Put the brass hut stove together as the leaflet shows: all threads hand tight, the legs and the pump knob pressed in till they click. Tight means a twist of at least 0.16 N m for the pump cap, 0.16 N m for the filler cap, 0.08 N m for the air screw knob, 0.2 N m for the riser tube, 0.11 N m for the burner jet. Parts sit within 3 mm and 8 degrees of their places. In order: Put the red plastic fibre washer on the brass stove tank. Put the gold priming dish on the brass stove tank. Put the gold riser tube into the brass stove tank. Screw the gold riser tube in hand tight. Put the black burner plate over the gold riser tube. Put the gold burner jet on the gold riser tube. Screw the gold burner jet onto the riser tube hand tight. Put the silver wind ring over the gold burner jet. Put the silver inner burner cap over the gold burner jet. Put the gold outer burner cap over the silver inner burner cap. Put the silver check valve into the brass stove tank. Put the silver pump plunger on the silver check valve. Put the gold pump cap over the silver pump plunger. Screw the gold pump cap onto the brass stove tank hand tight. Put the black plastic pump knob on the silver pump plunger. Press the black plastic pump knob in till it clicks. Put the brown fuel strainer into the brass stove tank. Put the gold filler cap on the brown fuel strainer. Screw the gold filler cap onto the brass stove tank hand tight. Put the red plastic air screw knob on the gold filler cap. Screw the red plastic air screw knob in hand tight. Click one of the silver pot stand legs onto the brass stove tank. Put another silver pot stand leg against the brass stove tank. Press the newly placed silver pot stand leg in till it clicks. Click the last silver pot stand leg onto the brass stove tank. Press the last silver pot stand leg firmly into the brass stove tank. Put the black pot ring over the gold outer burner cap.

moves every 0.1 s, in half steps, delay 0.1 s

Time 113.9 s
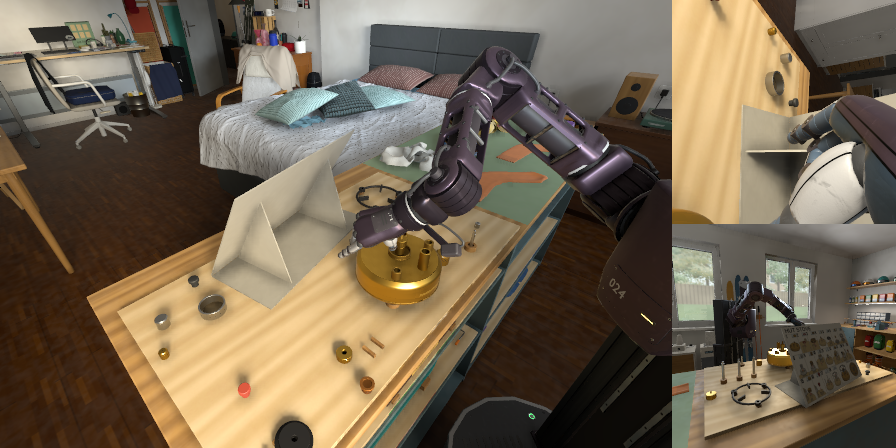C535 R514597367490587549402500480059t513490603i513587604m505537562r492533555l482533550e567532404

B549550501
B547548501
B545545501
B543543501
B539539501
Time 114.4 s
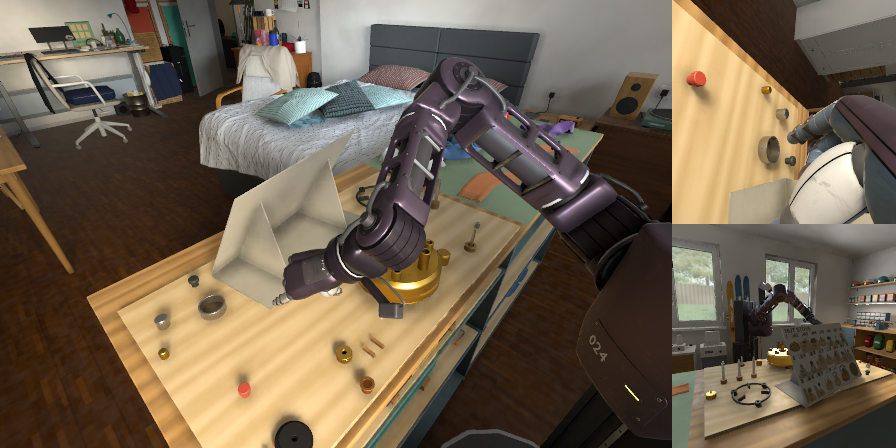C535 R486597338490587549402500480059t513490603i513587604m505537562r492533555l482533550e542532378

B533534501
B527527501
B521521500
B514514500
B506506500
